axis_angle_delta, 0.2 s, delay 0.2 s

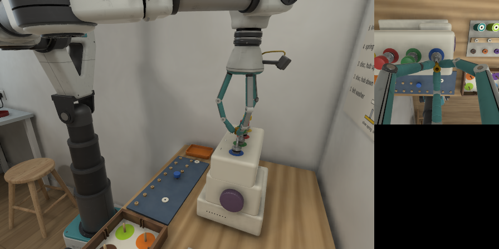R 641 -176 300, 0 0 -100, -66 -75 0, 10, tips 0 -10 199, 10 6 199, -10 6 199. Base. Camera 615 -671 500, -20 91 -36, 98 22 1

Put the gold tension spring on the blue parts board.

position: -7.3 2.4 0.0; gripper: 0.0; thumb: 0.0 0.6 -0.2; index: -0.6 -0.4 -0.2; middle: 0.6 -0.4 -0.3
base: 0.0 0.0 0.0
